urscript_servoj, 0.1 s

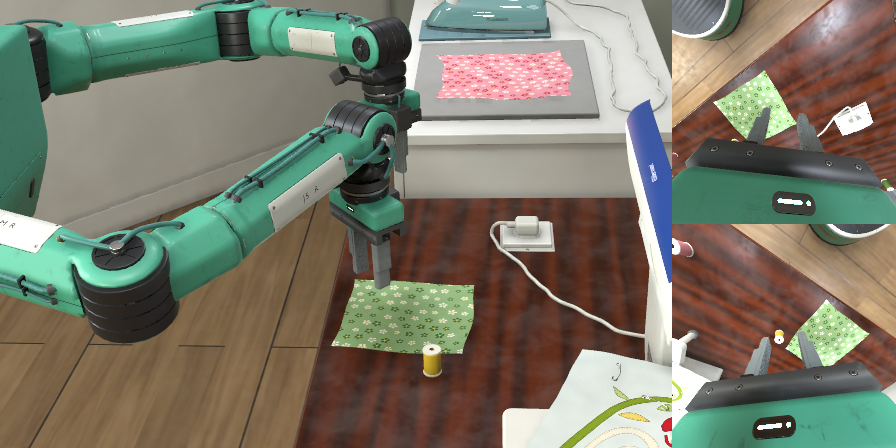R joints 85 23 -78 79 84 -97 15, 680 -90 188, 1 4 -100, -64 77 2, 40. L joints 86 38 -78 84 87 -96 1, 677 230 190, 1 -4 -100, 70 72 -2, 40. Torso joints 555. Camera 848 -1394 949, -14 88 -46, 99 13 -7
servoj([1.4852, 0.3983, -1.3560, 1.3744, 1.4657, -1.6881, 0.2619]) # right
rq_move(161) # right
servoj([1.4947, 0.6681, -1.3694, 1.4643, 1.5122, -1.6775, 0.0180]) # left
rq_move(163) # left
set_torso([0.555])

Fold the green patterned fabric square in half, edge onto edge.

servoj([1.4533, 0.3336, -1.3752, 1.3211, 1.4350, -1.6417, 0.1049]) # right
servoj([1.4530, 0.6297, -1.3787, 1.4225, 1.4837, -1.6229, -0.1639]) # left
